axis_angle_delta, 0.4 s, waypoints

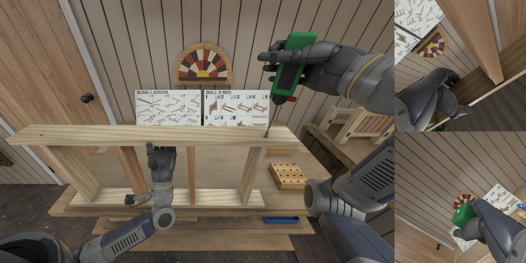R 463 -55 1366, 33 94 -2, 94 -33 3, 2, tips 12 26 127, 23 48 113, 4 38 106, -12 48 117, -40 75 104. L 404 207 1155, 0 2 100, -97 -23 1, 63, tips 15 -8 124, 20 -86 125, 4 -86 126, -13 -86 122, -27 -80 109. Base. Head 12 36. Camera 119 19 1409, 79 17 -59, 21 -98 0

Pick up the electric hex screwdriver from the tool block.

right position: 0.0 0.0 -0.1; rotation: 0.31 0.01 -0.95 1.2; gripper: 0.0; thumb: -0.1 2.3 -0.5; index: -0.4 -1.0 -0.7; middle: -0.3 -1.5 -1.8; ring: 0.1 -0.8 -0.4; little: 0.0 0.0 0.1
left position: 0.0 0.0 0.2; rotation: 0.02 -0.99 0.12 0.2; gripper: 4.8; thumb: 0.5 -6.2 -2.6; index: 0.0 3.8 -0.9; middle: 0.0 2.1 -0.3; ring: 0.1 0.9 0.0; little: 0.0 0.0 0.0
base: 0.0 0.0 0.0
